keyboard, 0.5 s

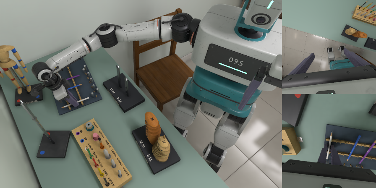R -324 856 596, 23 97 11, -45 0 89, 16. L 330 466 283, 0 100 0, -86 0 51, 128. Base. Camera 884, 0 80 60, 100 0 0

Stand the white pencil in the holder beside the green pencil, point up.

R> a1 f1 x16
